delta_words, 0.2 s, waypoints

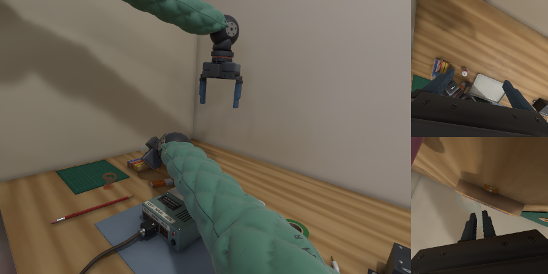R -170 251 671, -51 35 79, -55 58 -61, 14. L 47 70 681, 0 100 0, 86 0 -52, 110. Camera 1207, 2 27 96, 100 -6 0

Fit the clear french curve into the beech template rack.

R left 2 tipaway 0 close 3 L right 0 tipaway 0
